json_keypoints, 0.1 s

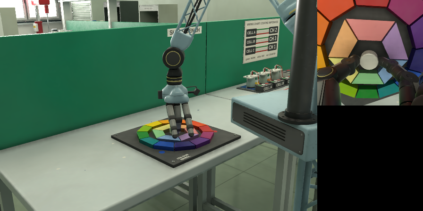R 498 270 37, -2 1 -100, -98 19 2, 37, tips 0 -33 177, 30 125 157, 0 27 178, -30 125 157. Base. Camera -628 779 496, 89 -35 -29, -37 -93 -3
{"arm": {"points": [500.8, 268.9, 156.9, 526.2, 264.2, 36.3, 470.3, 275.1, 37.6], "thumb": [0.0, -33.5, 176.8], "index": [30.3, 124.9, 156.7], "middle": [0.0, 26.7, 178.3], "ring": [-30.3, 124.9, 156.7]}, "base": [0.0, 0.0, 0.000]}

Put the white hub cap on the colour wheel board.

{"arm": {"points": [501.1, 268.5, 148.1, 519.1, 265.3, 27.7, 478.2, 273.2, 28.6], "thumb": [0.0, -27.1, 175.4], "index": [30.3, 125.6, 156.7], "middle": [0.0, 14.4, 174.6], "ring": [-30.3, 125.6, 156.7]}}
